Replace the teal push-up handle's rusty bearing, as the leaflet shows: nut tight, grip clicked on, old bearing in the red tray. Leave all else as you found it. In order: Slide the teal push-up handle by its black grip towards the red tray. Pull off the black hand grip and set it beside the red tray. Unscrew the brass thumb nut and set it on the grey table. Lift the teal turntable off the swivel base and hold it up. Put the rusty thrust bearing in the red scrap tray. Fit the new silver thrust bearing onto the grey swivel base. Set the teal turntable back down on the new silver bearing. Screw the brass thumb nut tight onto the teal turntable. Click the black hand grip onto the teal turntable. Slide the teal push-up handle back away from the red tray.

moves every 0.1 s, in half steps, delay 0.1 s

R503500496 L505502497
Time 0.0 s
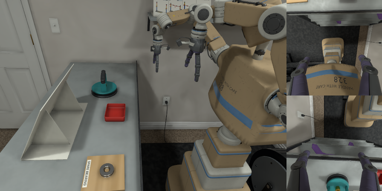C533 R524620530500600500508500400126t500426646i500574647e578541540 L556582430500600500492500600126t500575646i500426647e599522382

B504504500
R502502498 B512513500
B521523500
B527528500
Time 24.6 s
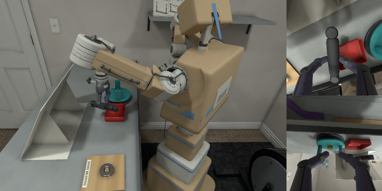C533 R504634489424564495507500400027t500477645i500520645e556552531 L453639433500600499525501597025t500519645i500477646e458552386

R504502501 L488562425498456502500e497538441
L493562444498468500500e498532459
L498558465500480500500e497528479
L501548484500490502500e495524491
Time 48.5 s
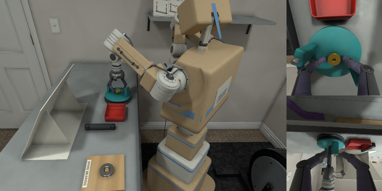C533 R504634489424564495506500400035t500474646i500526647e556552530 L464650492501600499400501505043t500530646i500470647e474560441

L504502501500624500500t500500501e508494503
L504500501502628500500e504496503
L504502499500624500500e502496498
L504502499500624502500e506492501
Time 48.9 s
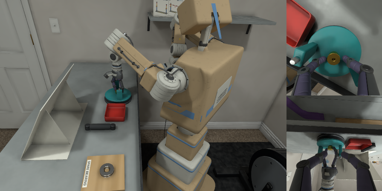C533 R504634489424564495506500400035t500474646i500526647e556552531 L464650492500600500451500587043t500530646i500470647e474560441

L504502499500624502500e508492503
L504500499500624500500e504494501
L505502497500624500500t500501499e502496500
L503502496500624500500e502494498
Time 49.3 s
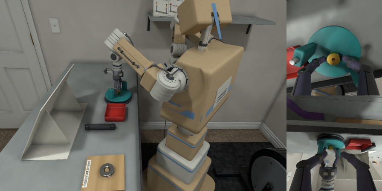C533 R504634489424564495506500400035t500474646i500526647e556552530 L464650492500600500527500596042t500530646i500470647e474560441

L503502496500626500500e504490499
L503502496500624500500t500496500i500505500e506490501
L503500496500626500500t500491500
L503500496500616500500t500496500i500505500
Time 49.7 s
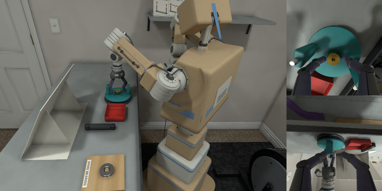C533 R504634489424564495506500400035t500474646i500526647e556552530 L464650492500600500595500530039t500528646i500473647e475558441

L502500498502576500500t500496500i500501500
L502502498t500495499i500510497
L502502498500504500500t500483494i500528489
L502502498500492500500t500474488i500540480
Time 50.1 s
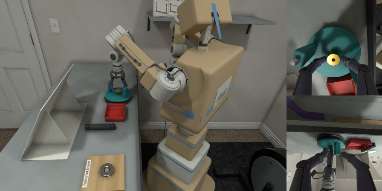C533 R504634489424564495506500400035t500474646i500526647e556552530 L464650492500600501599500486031t500522646i500475646e476556441

L502502498500450500500
L502500500500406500500t500477490i500536483
L502500500500380500500t500484494i500527490
L502500500500376500500t500482493i500529488
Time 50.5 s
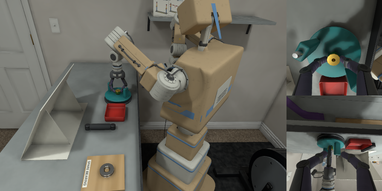C533 R504634489424564495506500400035t500474646i500526647e556552530 L464650492500600500598500519028t500521645i500476646e475558441

L502500498500376500500t500479491i500534485
L502500498500374500500t500475489i500539481
L502500498500376500500t500472487i500543477
L502500498500376500500t500469484i500546473e501510506
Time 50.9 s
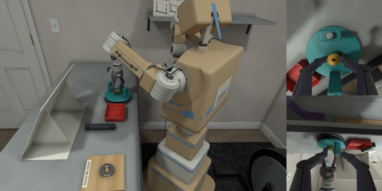C533 R504634489424564495506500400035t500474646i500526647e556552530 L464650492500600500547500588028t500521645i500476646e472563440

L502500498500376500500t500468483i500548471e505502507
L502500498500376500500e507496507
L502500498500374500500i500547472e507492505
L502500498500376500500e507494505
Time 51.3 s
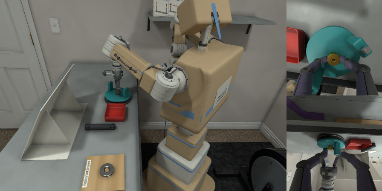C533 R504634489424564495506500400035t500474646i500526647e556552530 L464650492500600500462500592028t500521645i500477646e471565441

L502500498500374500500t500471485i500544475e506494503
L502500498500374500500t500474488i500540480e506492503
L505500497500376500500t500473487i500541478
L505500497500374500500t500470485i500545474e502496500
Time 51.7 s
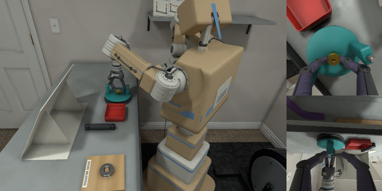C533 R504634489424564495506500400035t500474646i500526647e556552530 L463650492500600500405500530028t500521645i500476646e471565440

L505500497500378500500t500468483i500547472e504492501
L504500499500376500500e504492501
L504500499500376500500t500471486i500543477e504492501
L504500499500374500500t500468484i500546473e504492501
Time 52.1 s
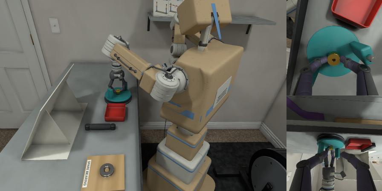C533 R504634489424564495506500400035t500474646i500526647e556552530 L464650492500600500416500445028t500521645i500477646e471565440

L504500499500376500500e504492501
L504500499502374500500t500470485i500543476e500494498
L504500499502374500500i500544475e502494500
L504500499500374500500t500469484i500545474e502496500
